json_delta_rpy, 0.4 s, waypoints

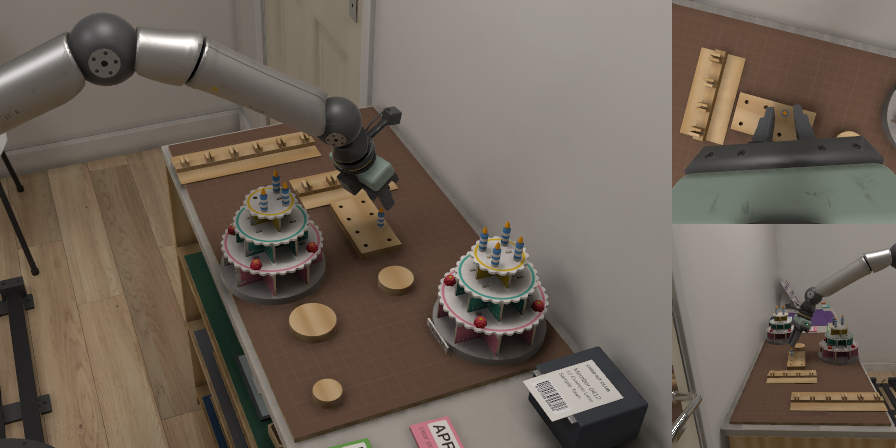R 806 -83 93, 44 16 -88, 33 -94 0, 27. Base. Camera 268 -1200 1004, 30 73 -62, 93 -37 1

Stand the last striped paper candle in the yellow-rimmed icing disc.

{"arm": {"position": {"x": 0.4, "y": -0.4, "z": -46.1}}}
